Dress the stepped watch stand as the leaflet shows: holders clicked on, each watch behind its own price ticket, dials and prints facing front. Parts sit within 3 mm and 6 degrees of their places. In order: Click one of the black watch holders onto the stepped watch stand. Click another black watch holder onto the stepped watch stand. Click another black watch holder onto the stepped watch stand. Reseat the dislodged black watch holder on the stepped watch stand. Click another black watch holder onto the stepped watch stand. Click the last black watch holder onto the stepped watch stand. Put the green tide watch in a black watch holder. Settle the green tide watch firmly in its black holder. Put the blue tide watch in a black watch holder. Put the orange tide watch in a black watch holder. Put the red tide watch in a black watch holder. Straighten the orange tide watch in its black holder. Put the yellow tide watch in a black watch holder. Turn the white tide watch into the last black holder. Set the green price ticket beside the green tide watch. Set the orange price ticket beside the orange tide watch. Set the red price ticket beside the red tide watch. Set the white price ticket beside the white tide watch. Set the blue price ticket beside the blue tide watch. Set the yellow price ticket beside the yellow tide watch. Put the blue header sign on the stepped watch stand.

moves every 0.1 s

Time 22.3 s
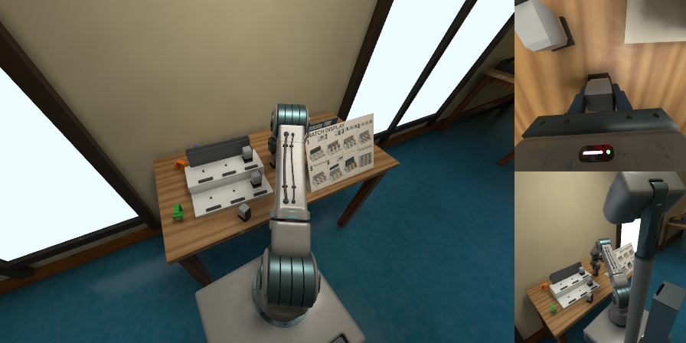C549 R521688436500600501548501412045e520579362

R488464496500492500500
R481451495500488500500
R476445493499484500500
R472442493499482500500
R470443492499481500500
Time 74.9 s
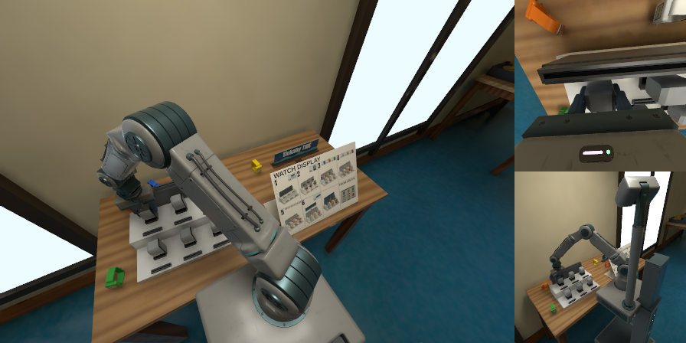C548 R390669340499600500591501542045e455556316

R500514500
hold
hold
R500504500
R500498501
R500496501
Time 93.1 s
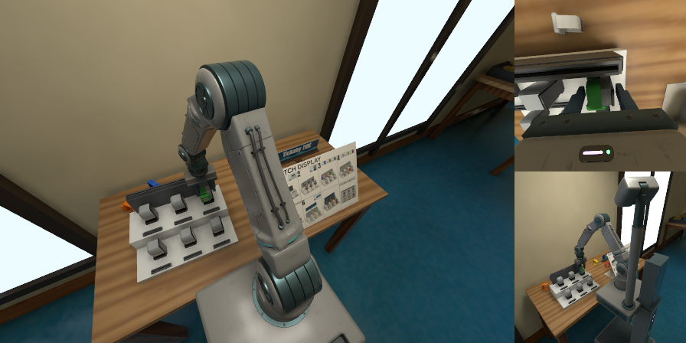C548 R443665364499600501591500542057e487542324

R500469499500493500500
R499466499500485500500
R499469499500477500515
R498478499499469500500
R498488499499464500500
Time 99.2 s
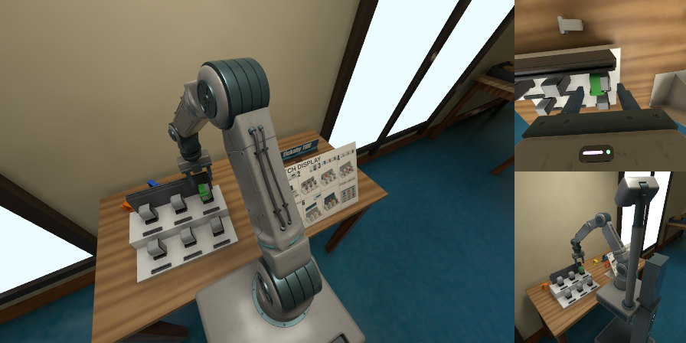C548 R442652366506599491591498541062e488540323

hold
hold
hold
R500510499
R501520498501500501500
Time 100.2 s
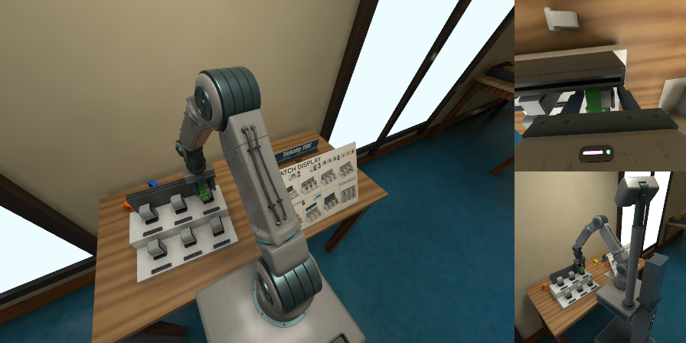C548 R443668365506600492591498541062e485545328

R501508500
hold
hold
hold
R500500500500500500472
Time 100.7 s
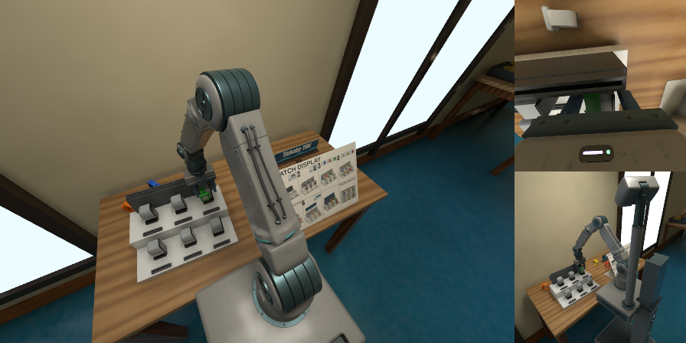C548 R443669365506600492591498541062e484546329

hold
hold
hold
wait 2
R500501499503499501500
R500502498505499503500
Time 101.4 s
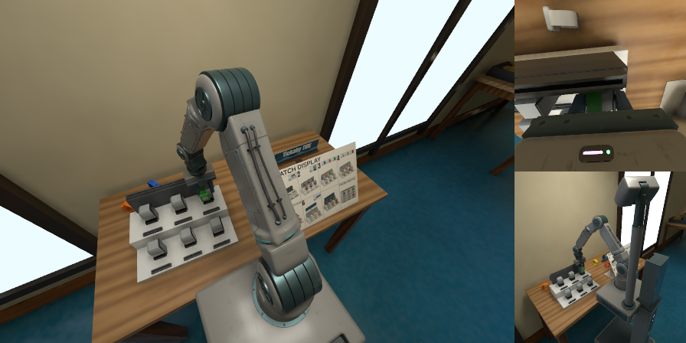C548 R443669365505600495591498542045e484546329

R501505497506499504500
R501507497505499504500
R501511498
R500514499
hold
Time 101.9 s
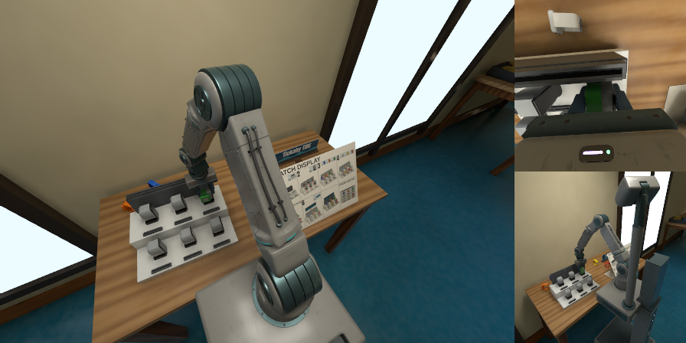C548 R442670365500600501591500542045e485544327

hold
R500504499
R500498499
R500497499
R500497499500500500500
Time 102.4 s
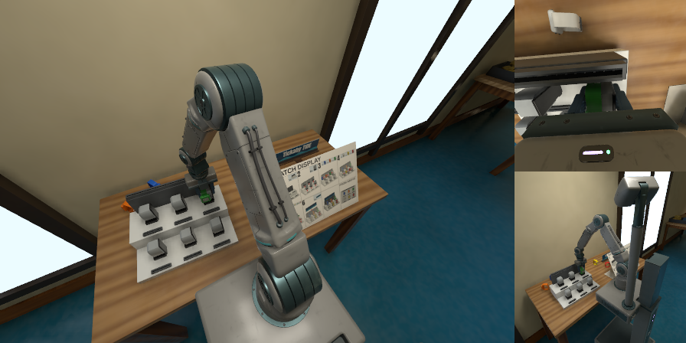C549 R443670364500600501591500542045e486543326

hold
hold
R500497499499500500512
hold
hold
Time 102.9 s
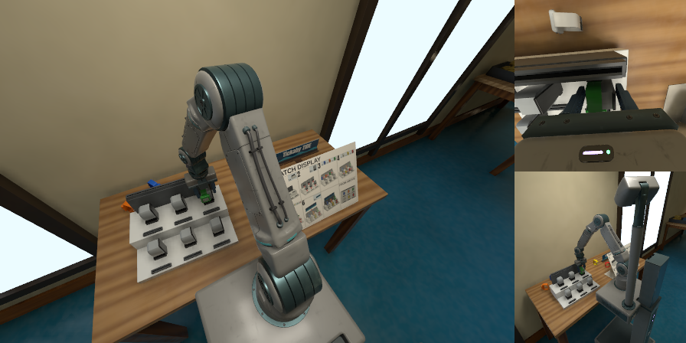C548 R443669364500600501591500542057e485543326

hold
hold
hold
R501493500
R500486500500499500500
R500475500500495500500
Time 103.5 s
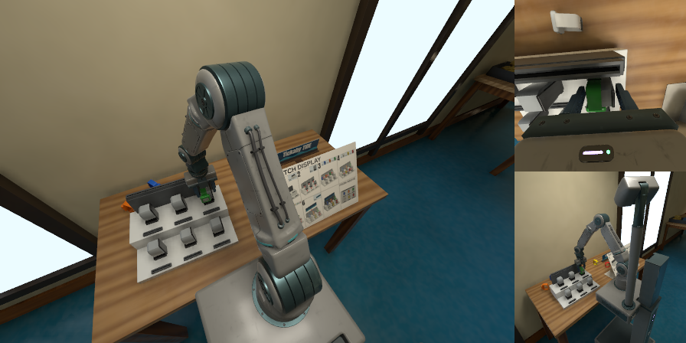C548 R443666364500600500590500543057e487542324

R499468500500488500500
R499467500500478500500
R499473499500468500509
R498482498500461500500
R498489498500458500500
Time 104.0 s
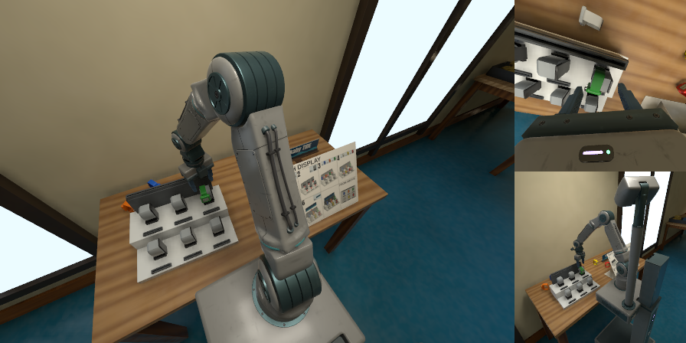C548 R442652363500600501564500577066e494537320

R498493498500457500500
R498495498500457500500
R498498498500456499500
R498503498500457499500
R498506498500461500500
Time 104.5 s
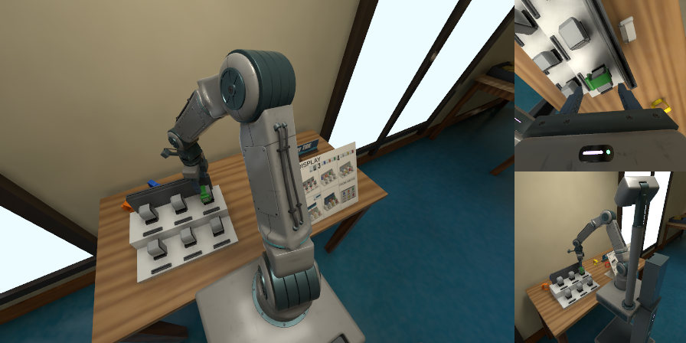C548 R441651362500600501493499600066e498537322

R499508499500468500500
R500506499500478500500
R500505499500487500500
hold
hold
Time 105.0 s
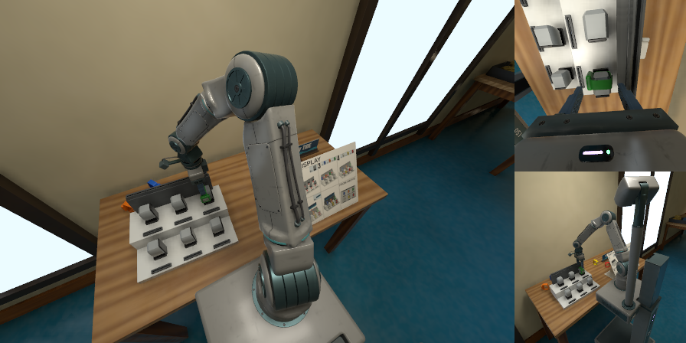C548 R441653362500600501459499591066e499539325

R500499500500500500500
hold
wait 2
R501507500499500500500
R501514500
R501520500
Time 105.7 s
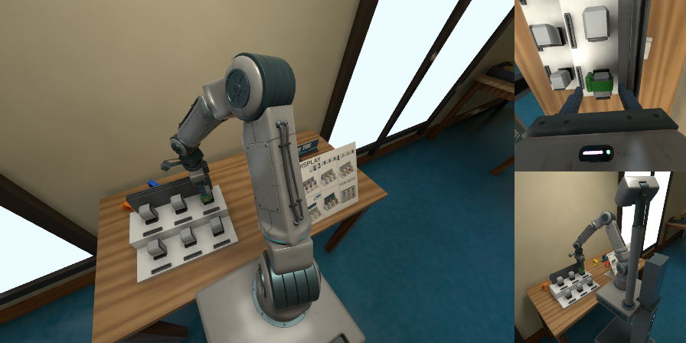C548 R441656362500600500458500591066e499540327

R500521500
R500522499
R500523500e495511513
R499520500
R500516500
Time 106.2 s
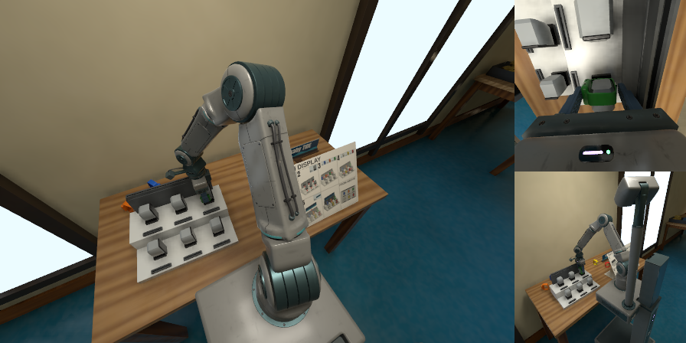C549 R441668362500600500458500591066e495545333

R500510500
hold
R500501500
R500500500
R500500500500500500483
hold
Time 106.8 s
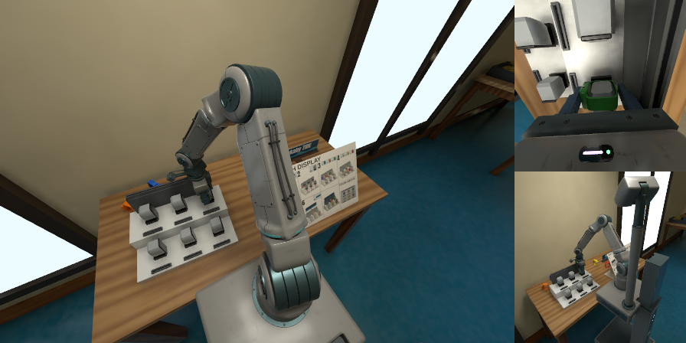C548 R441670362500600500458500591061e494546334

hold
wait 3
R501500501
R503499501
R504499502
R504500502
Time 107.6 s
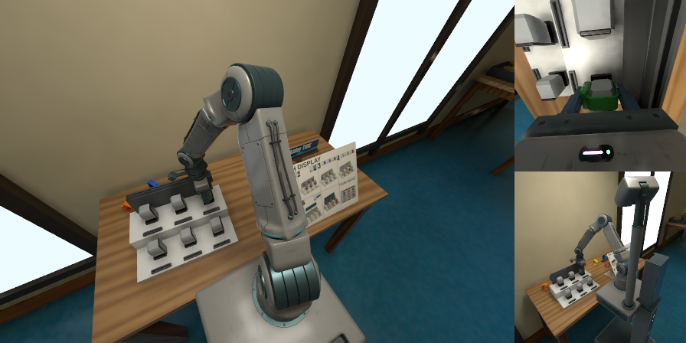C548 R442670362500600500458500591061e495546334

hold
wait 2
R501500500
R502500501
hold
hold
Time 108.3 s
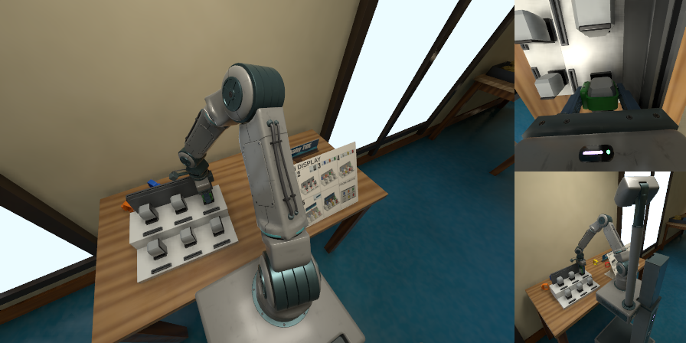C548 R443670363500600500458500591061e496546334

hold
R500500500500500500510
R501500500500500500506
hold
hold
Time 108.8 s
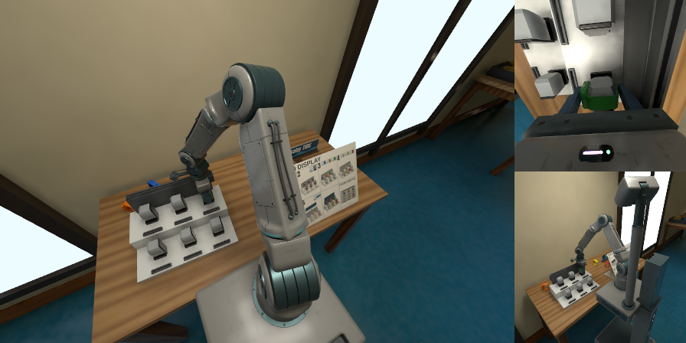C548 R443670363500600500458500591067e496546334

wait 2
R500493500
R500484500
R500468500
R500454500
R500441500
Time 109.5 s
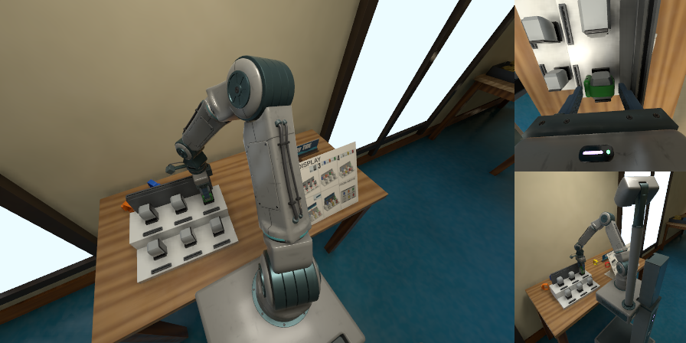C549 R443658363500600500458500591067e500541328

R500435500
R500438500
R500446500
R500463500
R500478500
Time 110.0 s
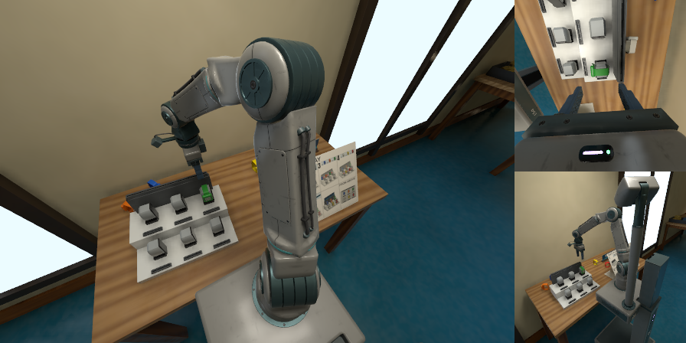C548 R443630363500600500458499591067e506532314

R500491500
hold
hold
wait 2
B500500499
B498500494
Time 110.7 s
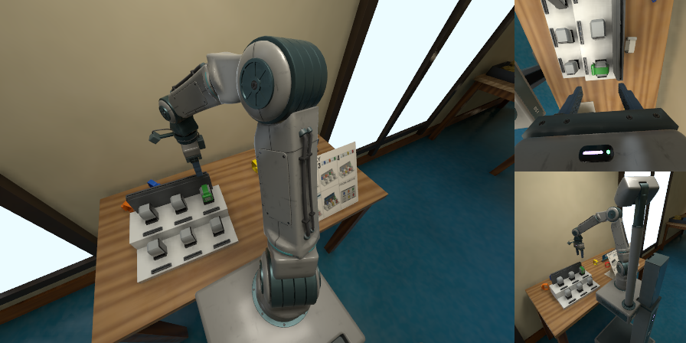C548 R443627363500600500458500591067e506531313

B496500484
B492500470
B489500458
R502500500 B486501447
B484501438
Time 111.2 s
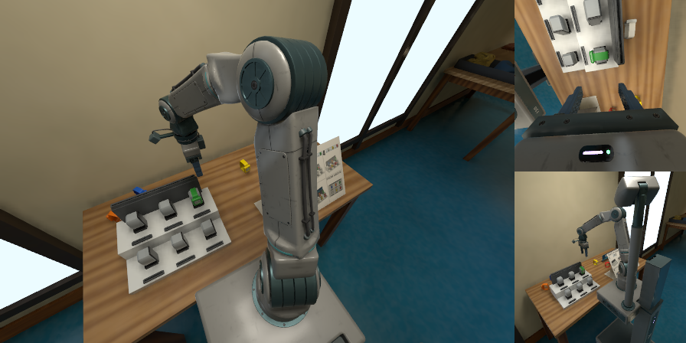C548 R443627363500600500458500591067e508531313

R501500501 B482501430
B481501425
B479502419
B478502416
R501499500 B478502415
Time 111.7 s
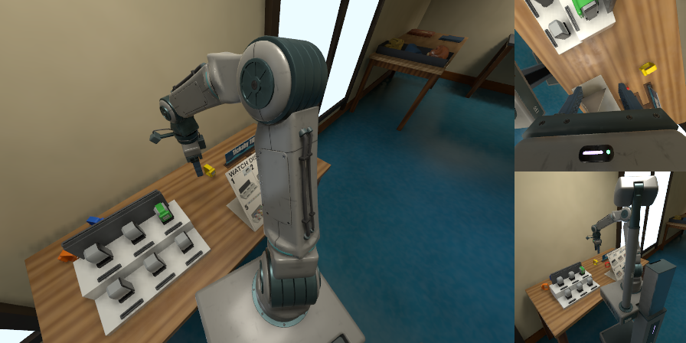C549 R444627363500600500458500591067e506531313

B478502417
B479502419
B480502424
B482502432
B484501440
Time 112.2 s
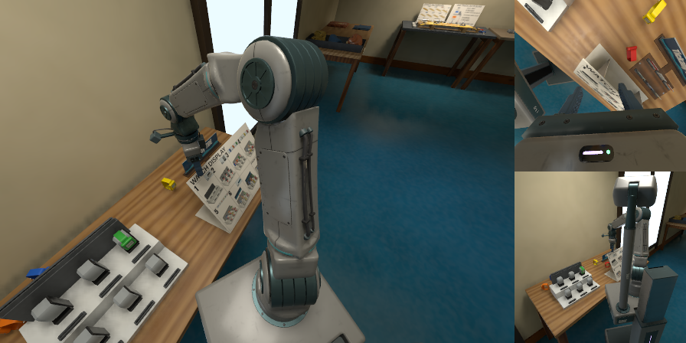C548 R444627363500600500458500591067e506531313

R499500499 B487501450
B489501459
B492501470
B495501483
R499500499 B497501496
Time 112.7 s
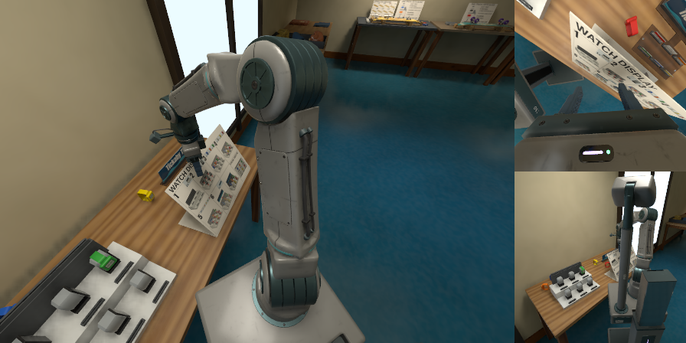C548 R444627363500600500458500591067e506531313

B493500510
B485500526
R500499498 B474499543
B465499558
R499500498 B457498569
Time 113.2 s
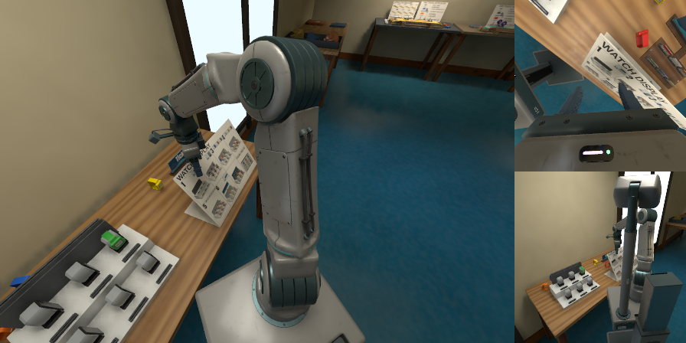C549 R443627362500600500458500591067e506531310

R500500499 B452497577
B449496583
R500499499 B449496584
B451496580
B454496573
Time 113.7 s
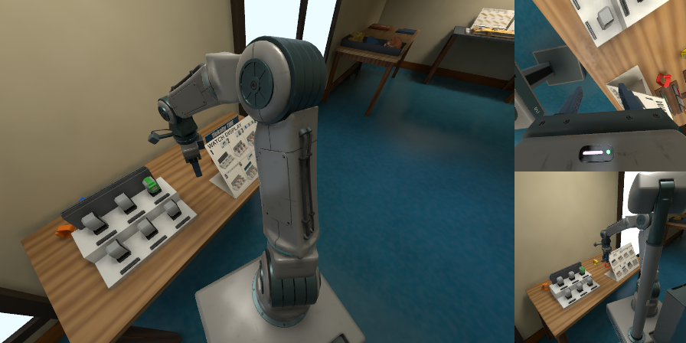C548 R443627362500600500458500591067e506531313

B460497564
R501500501 B467498551
B476498536
B486499520
B497499507
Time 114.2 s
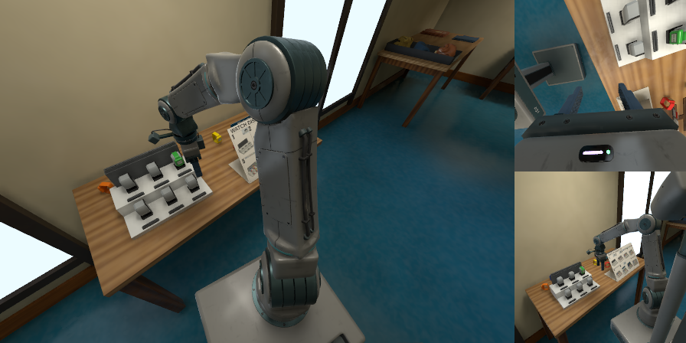C548 R443627363500600500458500591067e506531313

R501501502 B510499503
B523499508
B536499517
B547500525
R498500501 B556501531
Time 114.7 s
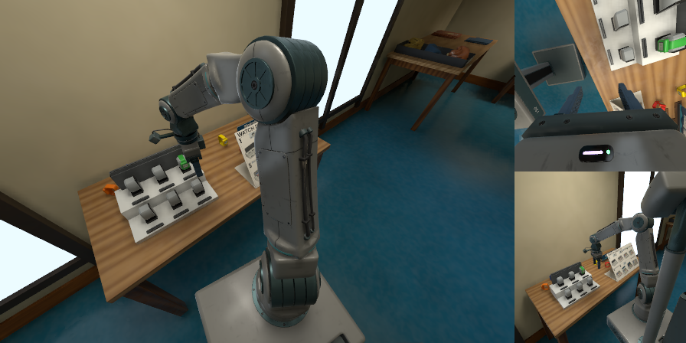C548 R443627363500600500458500591067e506531313

B563501534
B568502534
B570502535
B569502535
R500500499 B565502531
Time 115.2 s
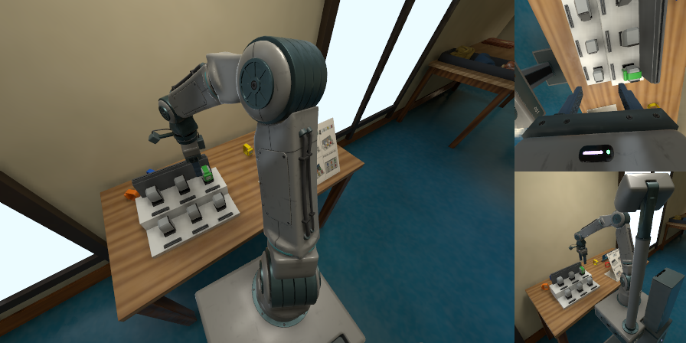C549 R443627363500600500458500591067e506531313

B558502529
B550501525
B540501519
B528501514
R501500500 B515500508
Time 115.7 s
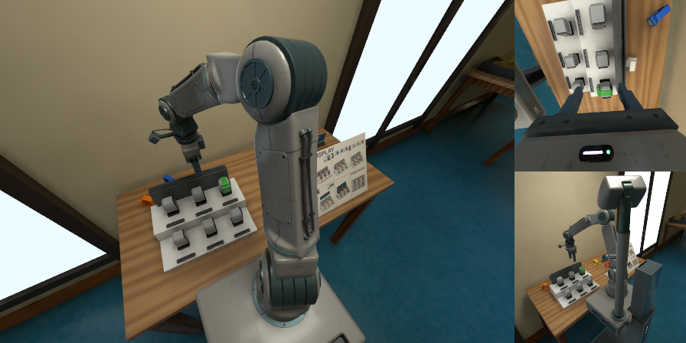C549 R443628362500600500458500591067e506531312

hold
R502499499
hold
hold
hold
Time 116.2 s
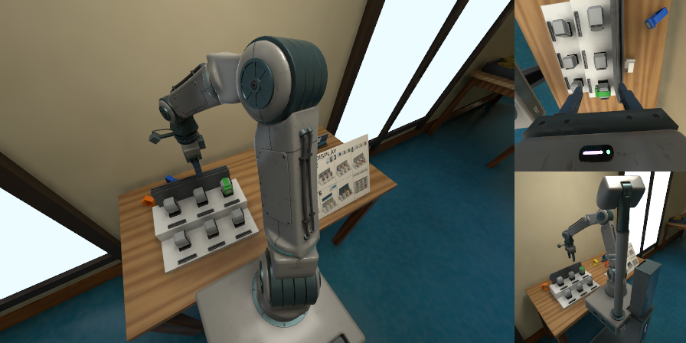C548 R443627363500600500458500591067e506531313

hold
hold
hold
R497502502500503500500
R494505504500508500500
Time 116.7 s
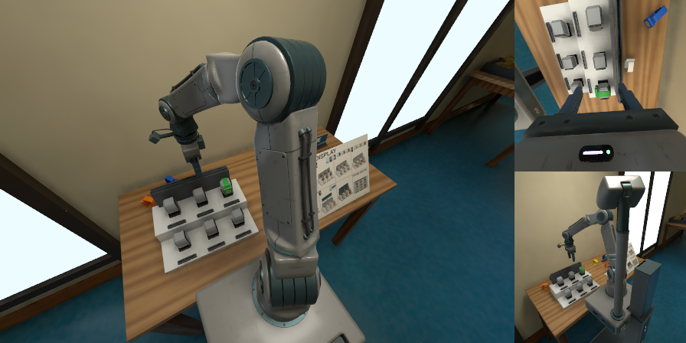C548 R443628363500600500461500592067e506531313

R487511508500516500500
R481516512500524500500
R474522516500531500500
R470525520500536500509
R468527521500539500500
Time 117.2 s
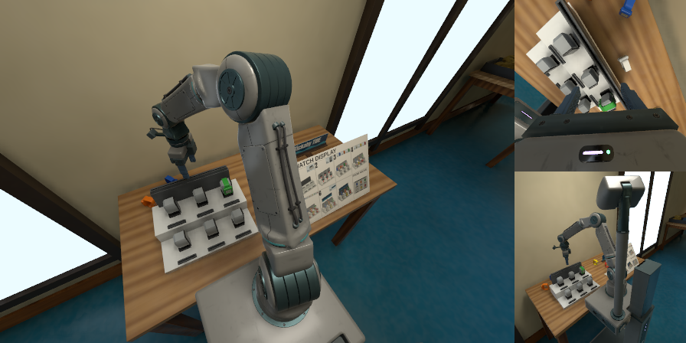C548 R431638370500600499510501600076e497538323

R468527520501540500500
R468527520501540500500
R468527520501540500500
R468528521501540501500
R468529520501540501500
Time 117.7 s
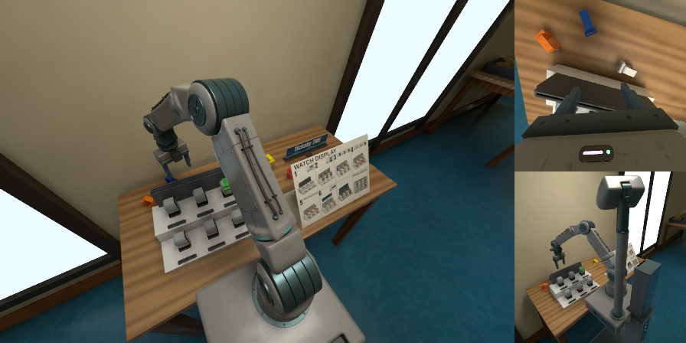C548 R414652380500600500572500569076e479551332

R468529520500540501500
R468530520500540500500
R469530521500540500500
R469530520501540500500
R469530520501540501500
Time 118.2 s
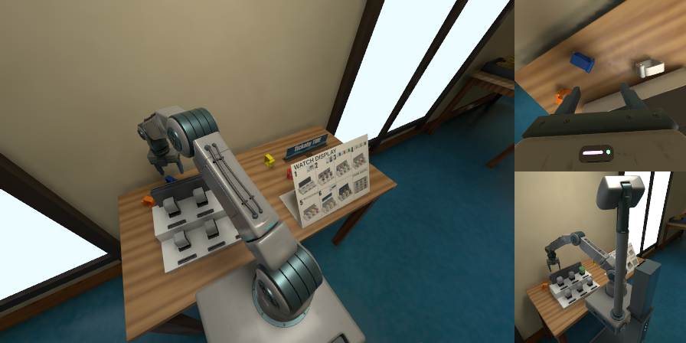C548 R398667390500600500600500506076e461571337

R469529519501539501500
R472526517500535500500
R477521514500529500500
R485515510501519501500
R491508506501511501500
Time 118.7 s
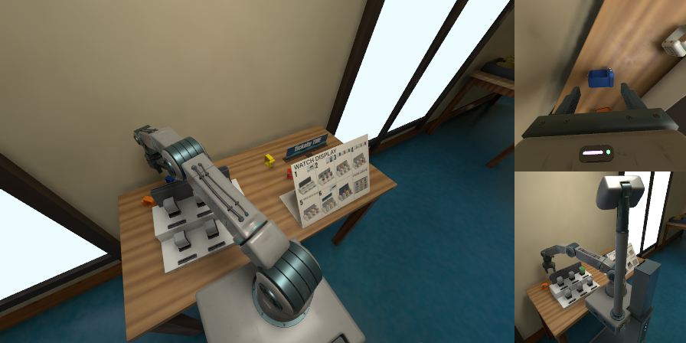C549 R387678397500600500590500457076e449594339

R496503503
R499501501500502500500
hold
hold
hold
R504508501
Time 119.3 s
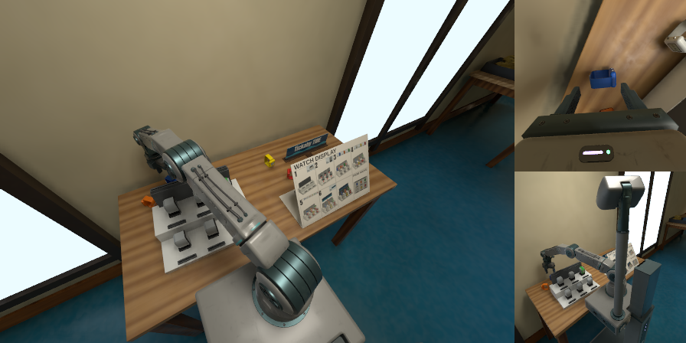C548 R386679397500600500589500454076e449596340

R507518501500499501500
R506527501
R502529501
R500528500
R500523500
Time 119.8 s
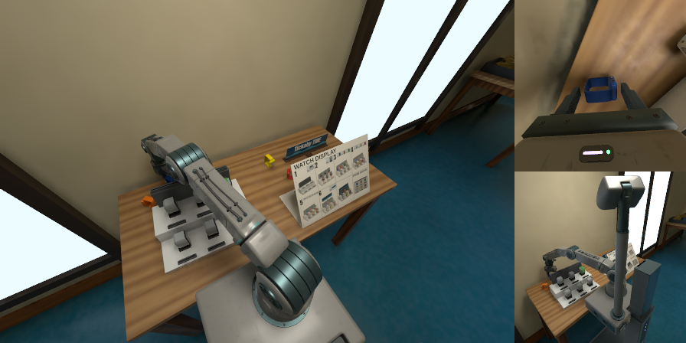C548 R388691398499600500589501455076e449601341

R500515500
R500508500
hold
R500500500
hold
R500500500500500500473
